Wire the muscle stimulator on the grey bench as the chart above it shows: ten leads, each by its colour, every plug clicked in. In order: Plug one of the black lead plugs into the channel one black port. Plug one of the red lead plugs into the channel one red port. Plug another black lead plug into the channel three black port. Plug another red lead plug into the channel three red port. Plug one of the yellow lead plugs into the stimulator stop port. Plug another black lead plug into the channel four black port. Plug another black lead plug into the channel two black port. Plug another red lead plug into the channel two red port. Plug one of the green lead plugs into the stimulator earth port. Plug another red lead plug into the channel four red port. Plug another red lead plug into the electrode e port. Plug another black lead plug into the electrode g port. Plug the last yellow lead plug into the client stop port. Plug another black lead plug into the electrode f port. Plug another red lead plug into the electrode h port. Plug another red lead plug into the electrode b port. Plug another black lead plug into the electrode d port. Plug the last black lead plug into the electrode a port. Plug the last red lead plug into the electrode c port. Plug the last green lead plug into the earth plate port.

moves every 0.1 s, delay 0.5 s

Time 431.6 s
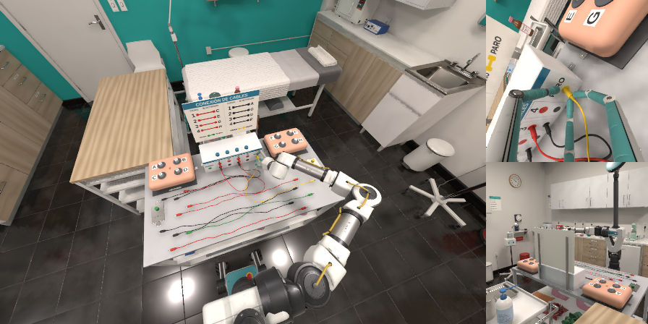C557 R522731403471563572523578441028t500475699i510516700m490514700e614660303

R472471451500484500500t500502500i501497500
R464475448500480500500m500499500
R459480447500478500500
R455485448500478500500
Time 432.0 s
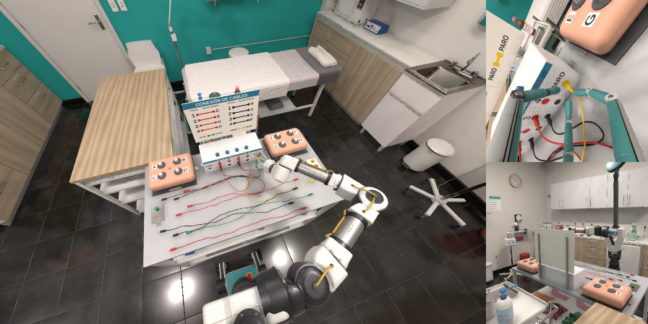C557 R521726395469563571525578443028t500479699i516513699m484512700e619658299

R453489448499478500500
R451493448499477500500e494497507
R450495449499477500500e492494511
R450497450500477500500
